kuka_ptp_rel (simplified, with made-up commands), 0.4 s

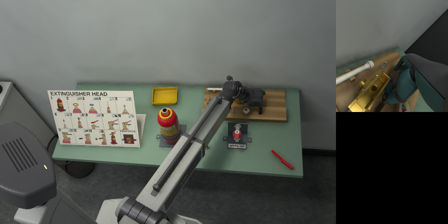R joints 15 83 214 -27 -54 57, 801 -258 35, 9 5 -99, 50 -87 0, 24, tips 16 18 107, 16 78 105, 6 36 87, -9 31 79, -18 33 70. Torso joints 541. Base. Camera -228 -378 1557, 48 28 -83, 29 -95 -15

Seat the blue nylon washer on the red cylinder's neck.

PTP_REL {A1 0.04, A2 -1.29, A3 3.3, A4 -0.10, A5 0.78, A6 0.42}
GRIP(24.3)
